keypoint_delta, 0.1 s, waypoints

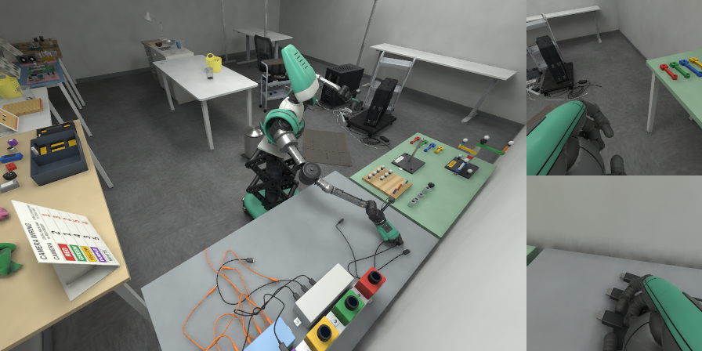R 675 964 615, 45 87 21, 44 -1 -90, 18, tips 17 24 106, 17 70 108, 6 44 74, -10 40 66, -22 39 60. L 728 758 1534, 33 88 -35, -74 0 -67, 14, tips 17 -27 107, 17 -68 108, 6 -43 74, -10 -40 66, -21 -39 59. Base. Camera 1748, 2 68 74, 100 -2 0

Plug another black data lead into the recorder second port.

R496500506502501496498501504t500501500i500500499m500500501r500500500l500500501 L500500500497500496503500502t499500499i500500500m500499499r500500500l500500500 B500500500
